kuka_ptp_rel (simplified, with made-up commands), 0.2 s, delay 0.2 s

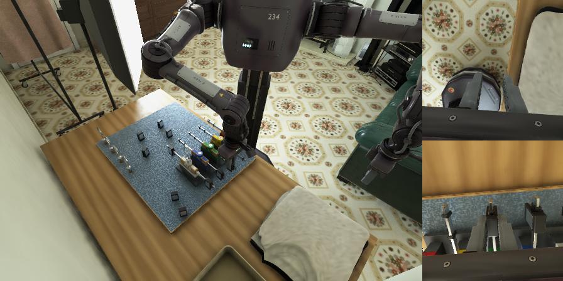R joints 79 17 -107 93 -71 -12 -72, 412 -27 836, 0 0 -100, 85 -53 0, 14. L joints 114 74 -130 99 -71 3 -9, 427 431 926, 0 0 -100, 85 -53 0, 28. Torso joints 774. Base. Camera 958 25 1542, -67 -16 -73, -24 97 0

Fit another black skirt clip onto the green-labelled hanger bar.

R: GRIP(26.1)
